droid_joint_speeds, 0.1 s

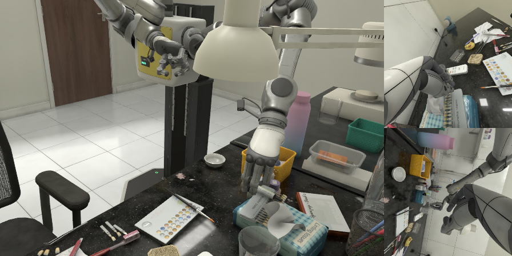R joints 129 14 -84 111 -153 36 -140, 367 354 301, 69 54 -47, -58 81 8, 6, tips 17 35 122, 18 67 124, 7 47 81, -11 43 72. L joints 2 119 -50 101 42 -3 85, 482 730 131, 11 0 -99, -92 -38 -10, 0, tips 18 -47 134, 26 -57 136, 6 -54 135, -11 -45 65. Torso joints 619. Camera 1023 999 534, -70 -59 -41, -66 75 5

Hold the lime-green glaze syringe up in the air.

[0.00, 0.00, 0.00, 0.00, 0.00, 0.00, 0.00, 0.95, 0.000, 0.000, 0.000, 0.000, 0.000, 0.000, 0.000, 0.000, 0.000, 0.000, 0.000, 0.000, -0.21, 0.27, -0.30, -0.11, -0.14, 0.96, -0.49, 1.00, 0.000, 0.000, 0.000, 0.000, 0.000, 0.000, 0.000, 0.000, 0.000, 0.000, 0.000, 0.000, 0.000]
